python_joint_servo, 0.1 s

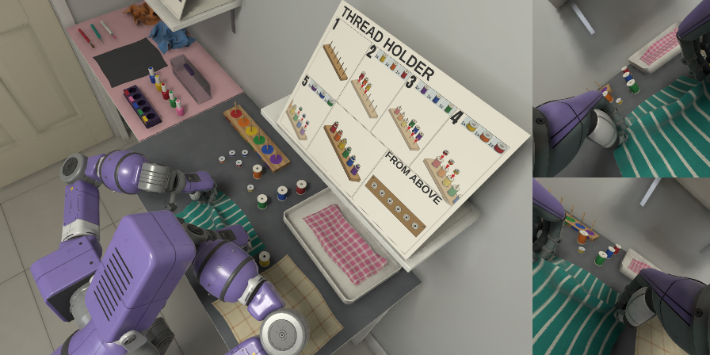R joints 153 13 -82 118 -106 105 -73, 485 50 60, 5 0 -100, 99 -11 5, 0, tips 15 42 123, 20 55 125, 4 54 124, -13 52 121. L joints 128 72 -56 133 76 -88 52, 505 227 59, 6 0 -100, -99 11 -6, 0, tips 16 -43 123, 21 -56 125, 4 -54 124, -13 -52 121. Torso joints 129. Base. Camera 274 -368 1081, 34 45 -83, 79 -61 0
right.servo_j([2.662, 0.235, -1.438, 2.066, -1.857, 1.839, -1.273])
right.gripper.move(0.000)
right.move_thumb(0.015, 0.042, 0.123)
right.move_index(0.020, 0.055, 0.125)
right.move_middle(0.004, 0.054, 0.124)
right.move_ring(-0.013, 0.052, 0.121)
left.servo_j([2.237, 1.249, -0.979, 2.322, 1.321, -1.539, 0.910])
left.gripper.move(0.000)
left.move_thumb(0.016, -0.043, 0.123)
left.move_index(0.021, -0.056, 0.125)
left.move_middle(0.004, -0.054, 0.124)
left.move_ring(-0.013, -0.052, 0.121)
torso.move(0.129)
base.move(0.000, 0.000, 0.000)

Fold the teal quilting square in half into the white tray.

right.servo_j([2.659, 0.237, -1.440, 2.073, -1.859, 1.838, -1.268])
right.move_thumb(0.016, 0.047, 0.120)
right.move_index(0.020, 0.051, 0.123)
right.move_middle(0.004, 0.054, 0.123)
right.move_ring(-0.013, 0.052, 0.122)
left.servo_j([2.219, 1.264, -0.983, 2.340, 1.309, -1.523, 0.917])
left.move_thumb(0.017, -0.048, 0.120)
left.move_index(0.021, -0.051, 0.123)
left.move_middle(0.004, -0.053, 0.123)
